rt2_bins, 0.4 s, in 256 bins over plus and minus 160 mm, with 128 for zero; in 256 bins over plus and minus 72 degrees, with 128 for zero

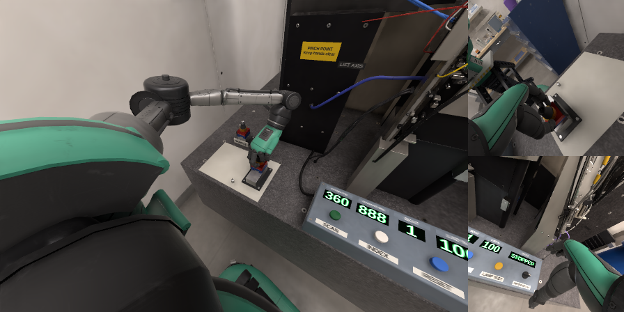R 455 -360 991, 0 0 -100, 100 0 0, 96, tips 15 -12 123, 21 106 124, 4 106 125, -13 107 122, -28 104 102. L 438 301 808, 1 0 -100, 100 -8 1, 29, tips 15 -25 124, 23 -70 125, 5 -69 125, -10 -42 56, -22 -42 51. Base. Head 45 41. Camera 131 59 1258, 42 54 -73, 70 -71 -12

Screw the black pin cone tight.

0 128 128 128 128 128 128 0 128 128 128 128 128 128 128 128 128 128 128 128 128 128 128 128 128 128 128 127 208 161 128 130 128 128 127 128 129 126 128 128 130 133 129 130 132 128 128 128 128 128
